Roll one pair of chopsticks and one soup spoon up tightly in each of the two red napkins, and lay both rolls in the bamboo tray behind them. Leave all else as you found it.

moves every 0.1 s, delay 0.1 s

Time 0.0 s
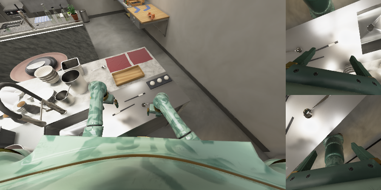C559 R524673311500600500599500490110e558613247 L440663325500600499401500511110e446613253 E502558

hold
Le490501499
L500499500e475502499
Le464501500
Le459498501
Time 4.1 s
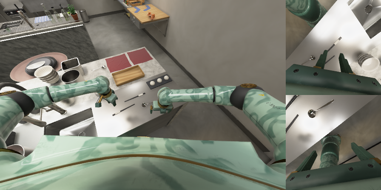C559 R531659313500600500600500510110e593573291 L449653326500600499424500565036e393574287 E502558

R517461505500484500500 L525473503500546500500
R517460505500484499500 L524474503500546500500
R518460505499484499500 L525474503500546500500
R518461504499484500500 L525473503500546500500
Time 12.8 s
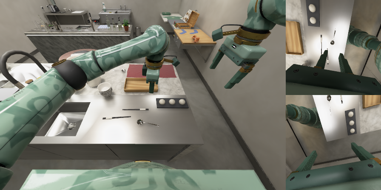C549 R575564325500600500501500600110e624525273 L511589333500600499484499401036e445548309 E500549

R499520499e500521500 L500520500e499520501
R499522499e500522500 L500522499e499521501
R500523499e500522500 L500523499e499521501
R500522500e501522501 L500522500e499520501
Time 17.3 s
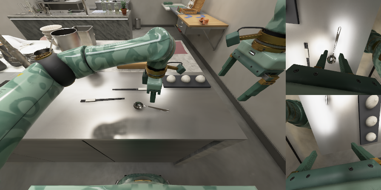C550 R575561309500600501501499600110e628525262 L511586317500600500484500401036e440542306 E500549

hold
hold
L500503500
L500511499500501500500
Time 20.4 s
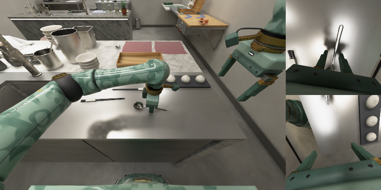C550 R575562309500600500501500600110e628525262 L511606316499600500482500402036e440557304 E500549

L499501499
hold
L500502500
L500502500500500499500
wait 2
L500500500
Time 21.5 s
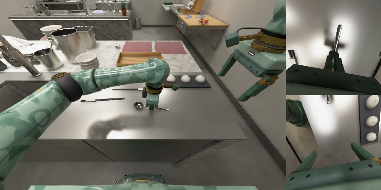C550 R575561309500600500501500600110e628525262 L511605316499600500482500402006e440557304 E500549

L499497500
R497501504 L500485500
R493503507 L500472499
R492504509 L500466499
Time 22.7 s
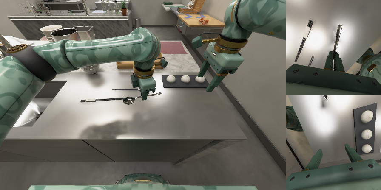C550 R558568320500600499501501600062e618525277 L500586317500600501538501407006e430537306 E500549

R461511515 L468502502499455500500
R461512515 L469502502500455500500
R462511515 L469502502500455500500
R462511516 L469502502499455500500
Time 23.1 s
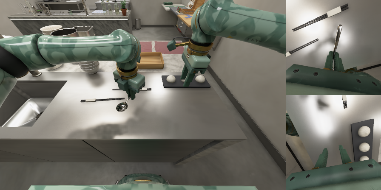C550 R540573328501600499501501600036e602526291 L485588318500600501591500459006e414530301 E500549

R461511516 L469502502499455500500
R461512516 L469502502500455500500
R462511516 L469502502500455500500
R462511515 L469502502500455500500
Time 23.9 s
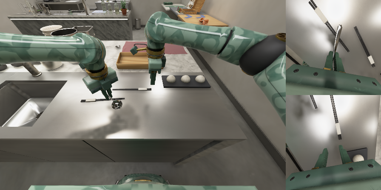C550 R508584342500600499501501600036e569532304 L458590321500600500561500579006e393523289 E500549

R462511516 L469502502500455500500
R462510516 L469502502500455500500
R464511515 L471502501500458500500e486492484
R477507509 L482501500499474500500
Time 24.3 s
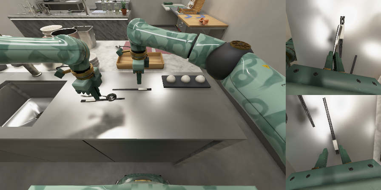C550 R494588348500600499501501600036e554535304 L446591322500600500508500600006e387521284 E500549

hold
L501499500500499501500
hold
hold
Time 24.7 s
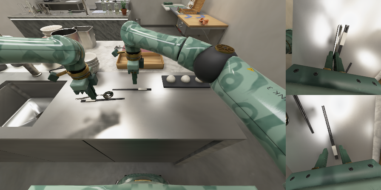C550 R490589350500600500501500600036e545537303 L443591322499600500492500600006e385520281 E500549

hold
hold
L501499499
R501498499
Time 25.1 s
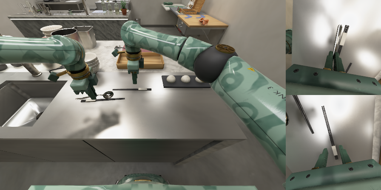C550 R490589350500600500501500600036e546537304 L443591322499600500493500600006e386520282 E500549

hold
L500499499
hold
hold
R499513498 L499509509
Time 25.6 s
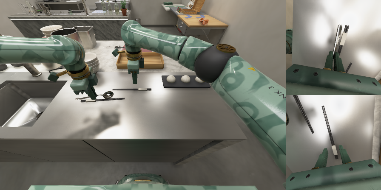C550 R490589350500600500501500600036e546536304 L443591322500600500493500600006e386519281 E500549

R498525496500499500500 L498518518
R499528497 L498522519500501500500
R500522498 L499519514
R500517498 L499515507
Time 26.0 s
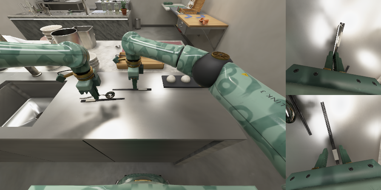C550 R489598349500600500500500600036e546541303 L443599328499600499494501600006e388523284 E500549

R500512498 L500512501
R500508499 L500508500
R500503500500500500496 L500504500500500499511
R500501500
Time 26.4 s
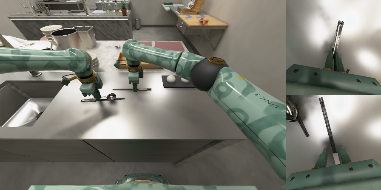C550 R489603348500600500500500600032e546545303 L443604330500600500494500600018e388527286 E500549

R500500499500500500496 L500500499500500500510
R500501499 L500501499
hold
hold
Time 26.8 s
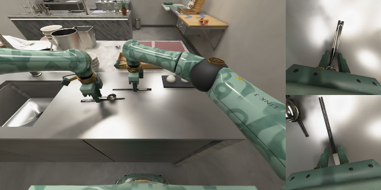C550 R489604348500600499500501600028e546545304 L443604330500600500494500600028e388527286 E500549

hold
R500501500 L500501499
R501503500 L500503500
R500504499 L500504500
R500504499 L500503499
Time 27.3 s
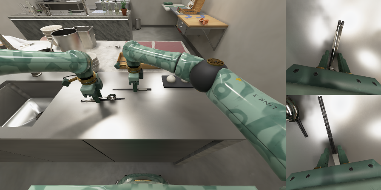C550 R489605349500600500500500600028e546545303 L442605330500600500494500600028e388528286 E500549

R500503499 L501502499
R500502499 L500502499
R500502500 L500502500
R500503500 L500502500
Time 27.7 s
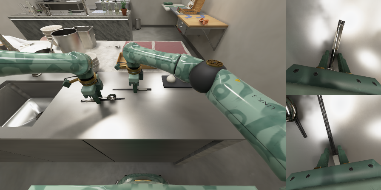C549 R489606348500600500500500600028e546546303 L442606330500600500494500600028e388528287 E500549

L500502500
L500503500
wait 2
R500501500500500500492 L500501500501500500492
R500500500500500500482 L500500500501500500482
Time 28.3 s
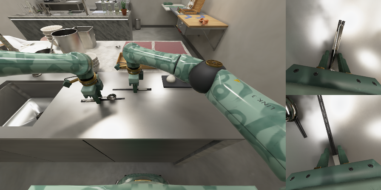C549 R489606349500600500500500600028e546546304 L442606330500600500494500600028e389529287 E500549

L500499501
hold
R501500500500500501494 L500500500500500500494
R501500500500500501494 L500500499500500500494
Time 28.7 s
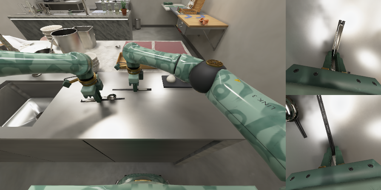C550 R489606348500600500500500600012e546546303 L442606330500600500494500600012e388528287 E500549

R500500499500500500494 L500500499500500500494
R500500499
R500498499 L500499500
R500490500 L500494500
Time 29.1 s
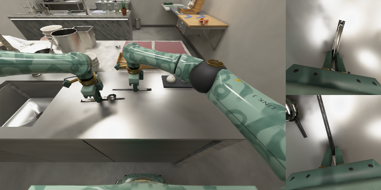C550 R489606348500600500500500600012e546546303 L442606330500600500494500600012e388528287 E500549

R500478500 L501487499
R501463499 L501480499
R503452498 L500475499
R512454494 L500469499
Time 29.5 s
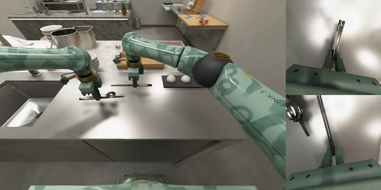C550 R490592348500600500500500600012e548539304 L442599330500600500494500600012e388525285 E500549

R523462490 L502465499
R537472485 L506466499
R546479481 L511468499500501500500
R551484478499501500500 L517471499500502500500
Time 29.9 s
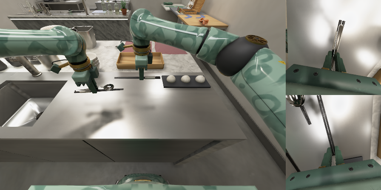C550 R501580344500600501500499600012e559532304 L444587330500600500494500600012e388519284 E500549

R551485478 L523474499500503500500
R552484478 L527476499500503500500
R552484478 L529477499500503500500
R552485478 L530477499500503500500
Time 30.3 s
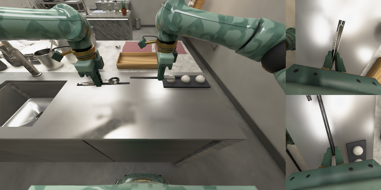C550 R525572334499600501501499600012e589526298 L455574329500600500499500600012e397511287 E500549

R548486479 L528480498500503500500
R530491486 L518487498
R511497494
hold
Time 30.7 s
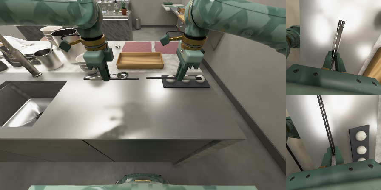C549 R538569328499600500501500600012e600524292 L463569329499600500501500600012e402507289 E500549

hold
hold
hold
R501500500
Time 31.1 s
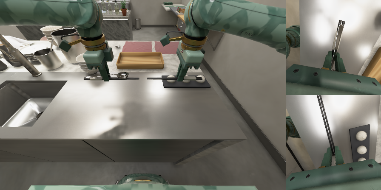C549 R538569328500600500501500600012e600524292 L463569329500600500501500600012e402507289 E500549

L500499500
hold
hold
hold
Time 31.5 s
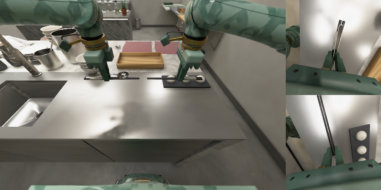C550 R538569328500600500501500600012e601524291 L463569329500600500501500600012e403507289 E500549

L500500499
B500499501
B499497503
B497493506
B495489510
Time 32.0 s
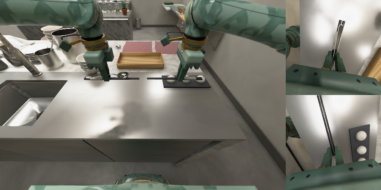C550 R538569328500600500501500600012e601524291 L463569329500600500501500600012e403507289 E500549

R501499498 B494486514
B492483517
B491479520
B490476524
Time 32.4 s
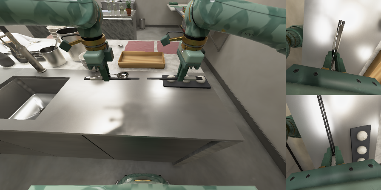C550 R538569328500600500501500600012e600524291 L463569329500600500501500600012e402507290 E500549

B489472527
B487469530
B486466533
B485463535
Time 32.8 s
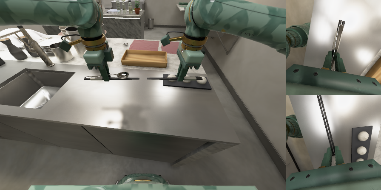C550 R538569328500600500501500600012e600524291 L463569329500600500501500600012e402507291 E500549

B484461537
B483458540
B482456543
B481454545
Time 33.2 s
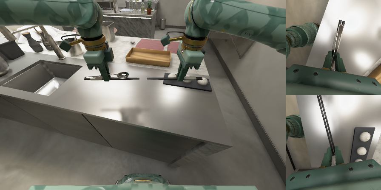C550 R538569328500600500501500600012e600524291 L463569329500600500501500600012e402507292 E500549

B481452546
B480450547
B480450548
B480448550
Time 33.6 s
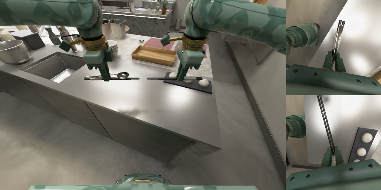C550 R538569328500600500501500600012e599524291 L463569329500600500501500600012e401507292 E500549

B479447550
B479447551
B479446552
B479446551
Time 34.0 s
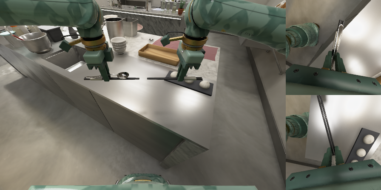C549 R538569328500600500501500600012e599524291 L463569329500600500501500600012e401507292 E500549

B479447551
B479448550
B479448550
B480448549
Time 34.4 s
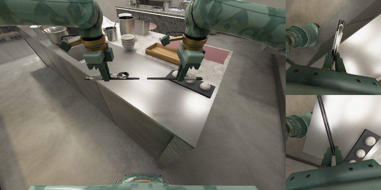C550 R538569328500600500501500600012e600524291 L463569329500600500501500600012e401507292 E500549

B481450548
B481452547
B481454545
B482456542
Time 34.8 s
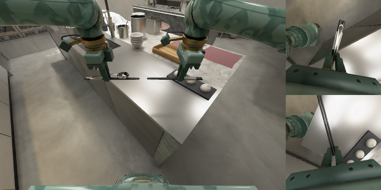C550 R538569328500600500501500600012e601524291 L463569329500600500501500600012e403507289 E500549

B483457540
B484460538
B485463536
B486466533
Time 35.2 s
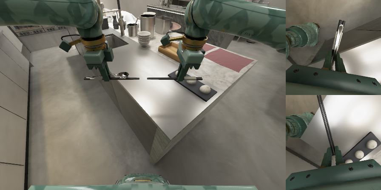C549 R538569328500600500501500600012e599524291 L463569329500600500501500600012e401507291 E500549

B487468530
B488471527
B489475524
B490479522
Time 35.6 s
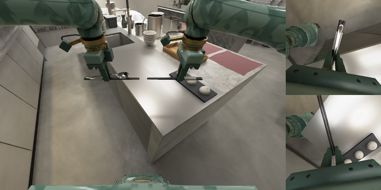C549 R538569328500600500501500600012e600524291 L463569329500600500501500600012e402507291 E500549

B492482518
B494485514
B495489511
B497492507
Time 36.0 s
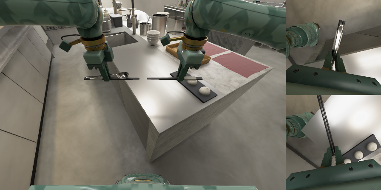C549 R538569328500600500501500600012e600524291 L463569329500600500501500600012e402507290 E500549

B498496504
hold
hold
hold
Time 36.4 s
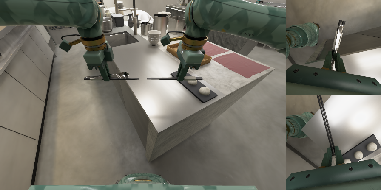C549 R538569328500600500501500600012e601524291 L463569329500600500501500600012e403507289 E500549

hold
hold
B500499501
B500496502
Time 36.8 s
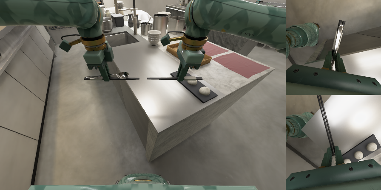C550 R538569328500600500501500600012e601524291 L463569329500600500501500600012e403507289 E500549

B500493502
B500491503
B500488504
B500485505
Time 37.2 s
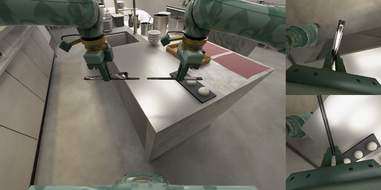C550 R538569328500600500501500600012e600524291 L463569329500600500501500600012e402507289 E500549

B499483506
B499481507
B500478508
B500475509
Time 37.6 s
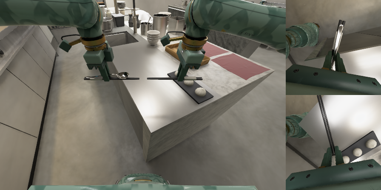C549 R538569328500600500501500600012e600524291 L463569329500600500501500600012e402507290 E500549

B500473510
B500470511
B500468512
B499466513
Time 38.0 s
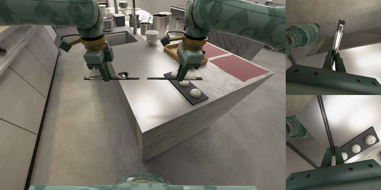C550 R538569328500600500501500600012e599524291 L463569329500600500501500600012e401507290 E500549

B499463513
B500461514
B500459515
B500457516
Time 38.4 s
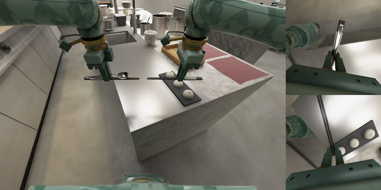C549 R538569328500600500501500600012e599524291 L463569329500600500501500600012e401507290 E500549

B500455516
B500453517
B500451518
B500450518
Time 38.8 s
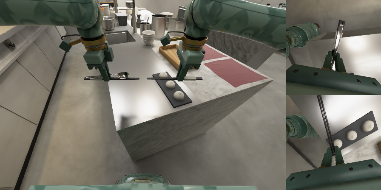C549 R538569328500600500501500600012e599524291 L463569329500600500501500600012e401507290 E500549

B500447519
B500446520
B500444520
B499443520
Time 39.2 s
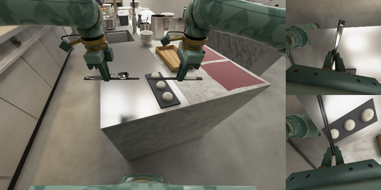C549 R538569328500600500501500600012e601524291 L463569329500600500501500600012e403507289 E500549

B500442521
B500440522
B500439523
B500438523
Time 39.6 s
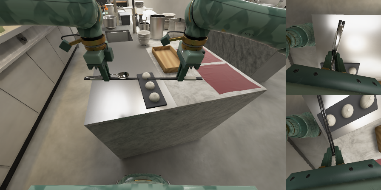C550 R538569328500600500501500600012e598524291 L463569329500600500501500600012e400507290 E500549

B500436523
B500435523
B500435523
B500435524
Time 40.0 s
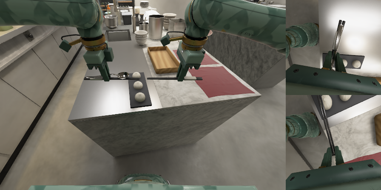C549 R538569328500600500501500600012e598524291 L463569329500600500501500600012e400507290 E500549

B500434524
B500433524
B500432524
B500433524
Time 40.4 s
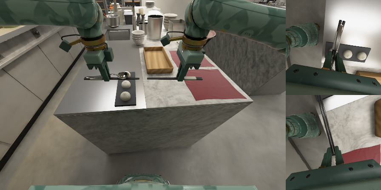C549 R538569328500600500501500600012e598524291 L463569329500600500501500600012e400507290 E500549

B500433525
B501432525
B501432525
B500432524
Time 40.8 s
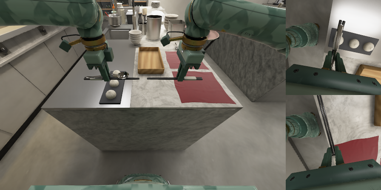C549 R538569328500600500501500600012e601524291 L463569329500600500501500600012e403507289 E500549

B500433524
B500433525
B500434524
B500434524
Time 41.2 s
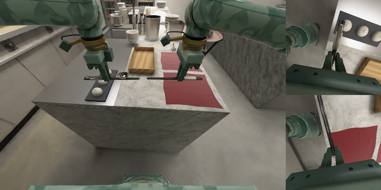C549 R538569328500600500501500600012e601524291 L463569329500600500501500600012e403507289 E500549

B500434524
B500435523
B500437523
B500438523
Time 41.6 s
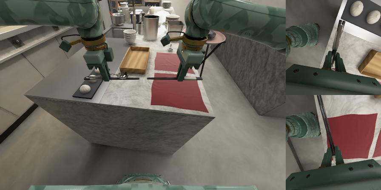C549 R538569328500600500501500600012e598524291 L463569329500600500501500600012e400507290 E500549

B500438522
B500440522
B500441522
B500442521
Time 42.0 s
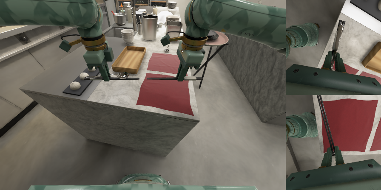C549 R538569328500600500501500600012e600524292 L463569329500600500501500600012e402507289 E500549

B500444520
B500445520
B500446519
B500448519
